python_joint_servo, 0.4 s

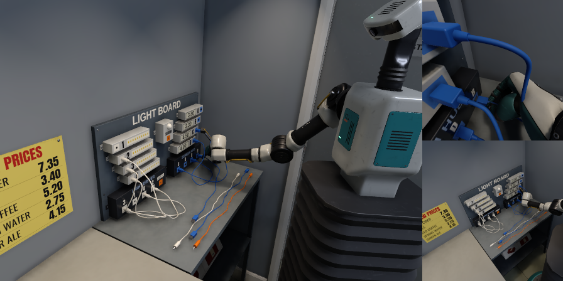R joints 24 26 50 -26 -59 131, 499 -616 42, 53 -25 -81, -43 -91 0, 0, tips 14 39 123, 16 54 125, 6 44 68, -10 40 60, -21 40 54. Torso joints 457. Base. Camera 464 765 701, 0 -93 -38, -100 -3 6
arm.servo_j([0.419, 0.457, 0.866, -0.457, -1.033, 2.279])
arm.gripper.move(0.000)
arm.move_thumb(0.014, 0.039, 0.123)
arm.move_index(0.016, 0.054, 0.125)
arm.move_middle(0.006, 0.044, 0.068)
arm.move_ring(-0.010, 0.040, 0.060)
arm.move_little(-0.021, 0.040, 0.054)
torso.move(0.457)
base.move(0.000, 0.000, 0.000)

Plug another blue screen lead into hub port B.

arm.servo_j([0.493, 0.440, 0.762, -0.497, -0.987, 2.288])
arm.move_thumb(0.019, 0.069, 0.108)
arm.move_index(0.022, 0.024, 0.108)
arm.move_middle(0.007, 0.045, 0.063)
arm.move_ring(-0.010, 0.041, 0.057)
arm.move_little(-0.021, 0.041, 0.052)
